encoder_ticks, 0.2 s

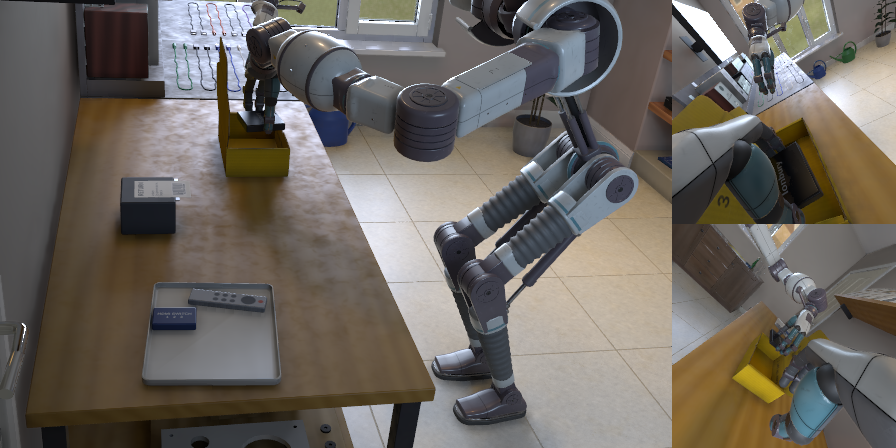R joints 118 77 -91 106 131 -46 -77, 693 -319 925, 31 22 -92, 12 95 27, 46, tips 21 25 153, 30 91 155, 6 91 155. L joints 110 35 -79 99 95 -61 -23, 716 -32 889, -1 1 -100, -13 99 1, 90, tips 22 -3 153, 30 -113 154, 5 -114 154. Torso joints 355. Base. Camera 1028 1817 1633, -24 -85 -48, -97 22 9
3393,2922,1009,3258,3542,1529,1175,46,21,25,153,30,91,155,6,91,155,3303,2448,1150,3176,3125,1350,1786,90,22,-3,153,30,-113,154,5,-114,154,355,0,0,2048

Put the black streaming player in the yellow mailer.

3393,2922,1010,3259,3542,1529,1176,46,21,25,153,30,91,155,6,92,155,3290,2393,1140,3132,3125,1360,1750,75,22,-21,153,30,-101,154,6,-108,154,354,0,0,2048
